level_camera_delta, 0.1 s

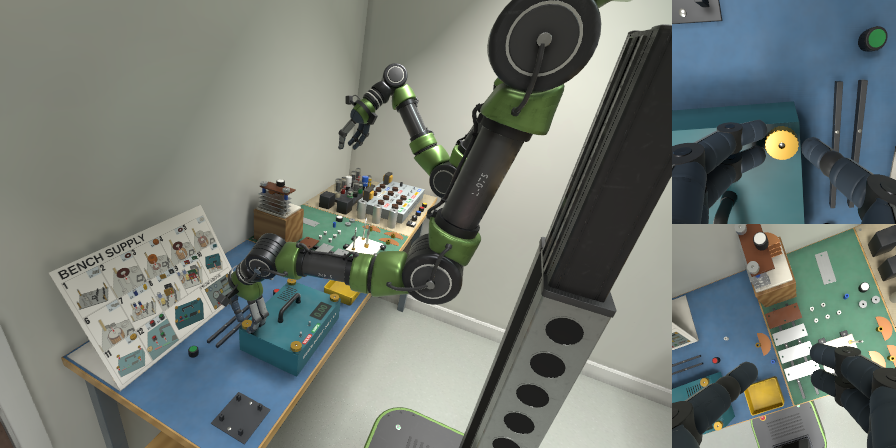R 67 313 1171, -32 93 20, 65 6 76, 42, tips 0 -30 145, 12 29 147, -12 29 146. L -164 658 708, 0 100 0, -82 0 58, 28, tips 0 23 145, 12 -22 147, -12 -22 146. Base. Camera 1556, 4 46 89, 100 -9 0

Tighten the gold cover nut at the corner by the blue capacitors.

R500500500500500500499t500500500i500500500m500500500 L500500500500500500498t500498500i500502500m500502500 B500500500
